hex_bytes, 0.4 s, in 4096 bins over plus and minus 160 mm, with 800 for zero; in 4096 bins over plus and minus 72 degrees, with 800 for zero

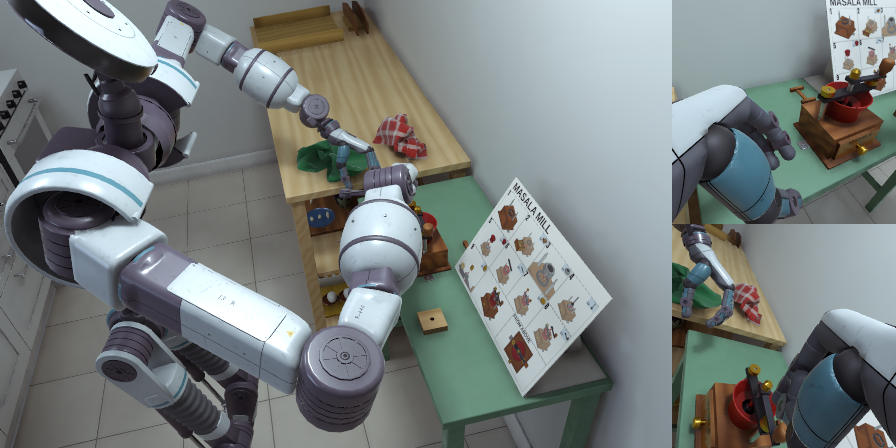R 70 850 1090, 10 96 26, 31 -28 91, 0, tips 30 54 100, 26 59 153, 8 54 93. L -39 978 1377, -1 82 -57, -100 0 2, 34, tips 21 -31 153, 34 -85 155, 9 -85 154. Base. Camera 1111, -7 63 77, 99 11 0

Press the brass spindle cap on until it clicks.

80A7E67ED800800800FFF800800800800800800800800800800800800800800800B76800800800800800800800800800800800800
